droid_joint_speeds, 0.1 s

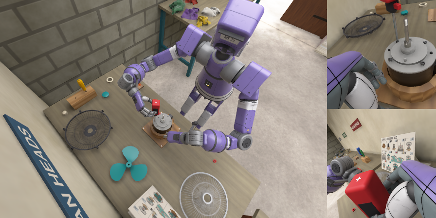R joints 54 41 -22 96 110 -78 12, 436 -100 284, -54 69 -48, 78 63 2, 36, tips 14 20 124, 20 70 125, 4 71 125, -12 72 122. L joints 53 34 -38 108 66 -79 0, 426 61 134, -26 -11 -96, -61 79 8, 46, tips 15 -16 124, 24 -77 126, 6 -77 126, -10 -40 66. Torso joints 484. Base. Camera 760 199 1040, -41 -30 -86, -69 72 8

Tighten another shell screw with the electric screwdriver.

[-0.02, 0.01, 0.00, 0.00, 0.00, 0.00, -0.02, 0.78, 0.000, 0.000, 0.000, 0.000, 0.000, 0.000, 0.000, 0.000, 0.000, 0.000, 0.000, 0.000, 0.00, 0.00, 0.00, 0.00, 0.00, 0.00, 0.01, 0.52, 0.000, 0.000, 0.000, 0.000, 0.000, 0.000, 0.000, 0.000, 0.000, 0.000, 0.000, 0.000, 0.000, 0.000, 0.000, 0.00]
